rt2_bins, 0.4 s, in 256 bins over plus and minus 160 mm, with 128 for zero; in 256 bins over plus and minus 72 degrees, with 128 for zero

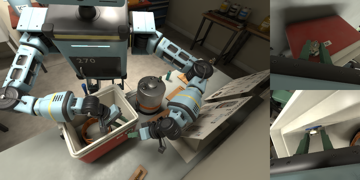R 390 146 902, 5 67 -74, 36 -71 -61, 32. L 450 188 901, -18 -69 -70, 42 -70 58, 25. Base. Camera 703 146 1542, -64 9 -76, 7 100 6

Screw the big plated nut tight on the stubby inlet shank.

0 128 128 129 122 125 128 151 129 128 128 141 136 128 227 128 128 128
